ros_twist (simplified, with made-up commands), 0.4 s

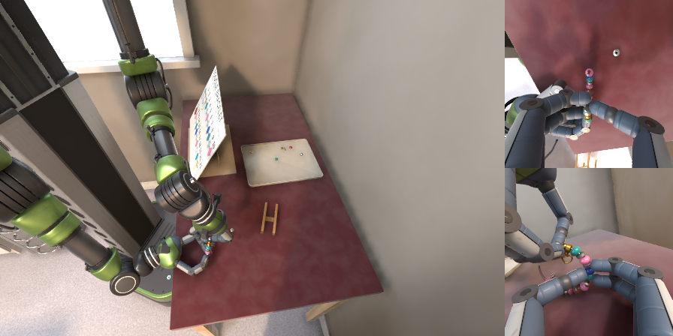R 438 -112 35, 95 32 -6, 30 -94 -18, 5, tips 0 -11 129, 12 10 130, -12 11 131. L 431 -78 68, -9 0 -100, 99 9 -9, 0, tips 0 9 129, 12 -6 129, -12 -11 131. Base. Camera 625 -303 732, -20 61 -77, 94 35 2

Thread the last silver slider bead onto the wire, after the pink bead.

right_twist: {linear: {x: 0.000, y: 0.000, z: 0.000}, angular: {x: 0.00, y: 0.00, z: 0.00}}
right_gripper: {position: 0.000}
right_thumb: {thumb_x: 0.000, thumb_y: 0.000, thumb_z: 0.000}
right_index: {index_x: 0.000, index_y: 0.000, index_z: 0.000}
right_middle: {middle_x: 0.000, middle_y: 0.000, middle_z: 0.000}
left_twist: {linear: {x: 0.000, y: 0.000, z: 0.000}, angular: {x: 0.00, y: 0.00, z: 0.00}}
left_gripper: {position: 0.009}
left_thumb: {thumb_x: 0.000, thumb_y: 0.017, thumb_z: 0.002}
left_index: {index_x: 0.000, index_y: -0.012, index_z: 0.000}
left_middle: {middle_x: 0.000, middle_y: -0.018, middle_z: 0.004}
cmd_vel: {linear: {x: 0.000, y: 0.000}, angular: {z: 0.000}}
